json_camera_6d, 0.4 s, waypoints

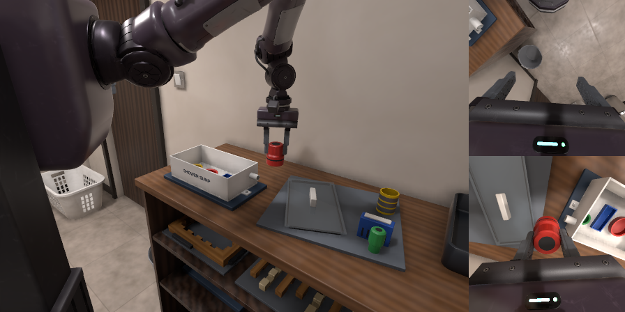R 122 -20 781, 1 92 38, -98 -7 20, 43. L -478 -225 909, 0 92 38, -99 6 -14, 110. Base. Camera 442, 0 -92 -38
{"right": {"position": [0.122, -0.020, 0.781], "rotation": [-0.209, 0.377, -0.902, -0.978, -0.074, 0.195], "gripper": 0.043}, "left": {"position": [-0.478, -0.225, 0.909], "rotation": [0.152, 0.376, -0.914, -0.988, 0.060, -0.140], "gripper": 0.110}, "base": [0.000, 0.000, 0.000]}

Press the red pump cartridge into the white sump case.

{"right": {"position": [-0.014, -0.046, 0.842], "rotation": [-0.056, 0.380, -0.923, -0.998, -0.015, 0.055], "gripper": 0.033}, "left": {"position": [-0.478, -0.224, 0.909], "rotation": [0.152, 0.377, -0.914, -0.988, 0.061, -0.139], "gripper": 0.110}, "base": [0.000, 0.000, 0.000]}
